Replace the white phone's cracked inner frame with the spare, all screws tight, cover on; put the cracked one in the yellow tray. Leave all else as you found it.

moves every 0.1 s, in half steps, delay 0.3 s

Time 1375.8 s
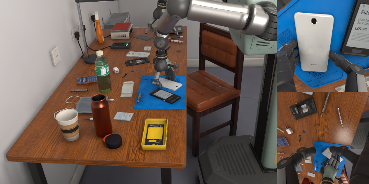C530 R518635656482598500598518501029t500476629i523602630m500522631r477602629e577555711 L518685598501600501434502425075t500523641i523431647m500431647r477431647e535570537

L492486486490500508500t500505501i500500499
L494490490t500502500i500501500m500501500r500499500
L500494496498500503500m500501500
L501498498t500499500
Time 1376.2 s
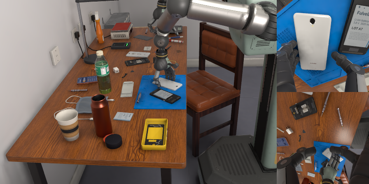C530 R518635656482598500598518501029t500476629i523602630m500522631r477602629e577555711 L517683596497600497434496425084t500532645i523431646m500430647r477431647e536567539

L501498498500500500500
hold
L503498499
hold
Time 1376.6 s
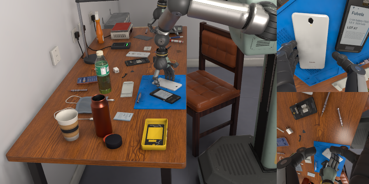C530 R518635656482598500598518501029t500476629i523602630m500522631r477602629e577555711 L517682596497600497435495425083t500531645i523431647m500431647r477431647e536567539

hold
L503500499
hold
L503500499
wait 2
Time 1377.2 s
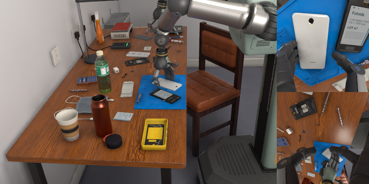C530 R518635656482598500598518501029t500476629i523602630m500522631r477602629e577555711 L517683596497600497435495425082t500531645i523431647m500431647r477431647e536567539

Lt500510500i500496500m500496500r500495500
Lt500490500
Lt500482500i500496500m500496500r500497500
hold
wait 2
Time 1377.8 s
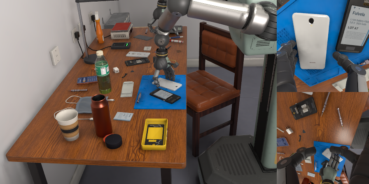C530 R518635656482598500598518501029t500476629i523602630m500522631r477602629e577555711 L517683596497600497435495425082t500527646i523427646m500427647r477426647e536567539

Lt500497499
hold
hold
L504500500500498500500
L506502501499496502500
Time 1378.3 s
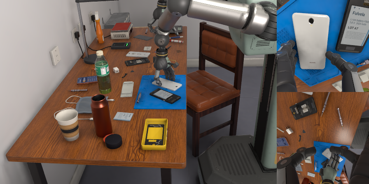C530 R518635656482598500598518501029t500476629i523602630m500522631r477602629e577555711 L517683596497600497435495425071t500514645i523426646m500426647r477426647e536567539

L505504499t500501501
L504504498
L501502498
L501502498t500498499
Lt500494496
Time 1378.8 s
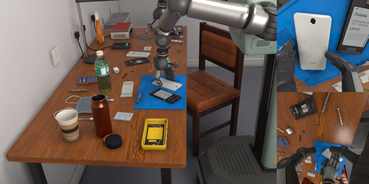C530 R518635656482598500598518501029t500476629i523602630m500522631r477602629e577555711 L518683597496600496436495423071t500514645i523426646m500426647r477426647e536568540

Lt500492493
hold
Lt500495495
Lt500499499i500502501m500502501r500502500
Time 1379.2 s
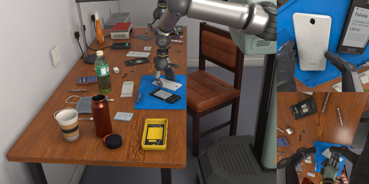C530 R518635656482598500598518501029t500476629i523602630m500522631r477602629e577555711 L518684597496600496436495423067t500510641i523425646m500425646r477425646e536568540

Lt500500501m500503501
Lt500501504i500504502m500504502r500503501
Lt500499503i500504502m500504501
Lt500498503
